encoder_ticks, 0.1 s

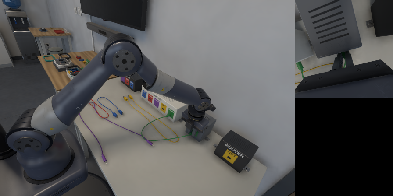R joints 26 53 62 8 53 -29, 619 -252 48, 24 0 -97, -1 -100 0, 12. Torso joints 389. Base. Camera 96 -448 550, 58 60 -55, 76 -65 10
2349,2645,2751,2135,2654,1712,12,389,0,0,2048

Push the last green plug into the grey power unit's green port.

2350,2643,2753,2136,2654,1711,25,389,1,0,2049
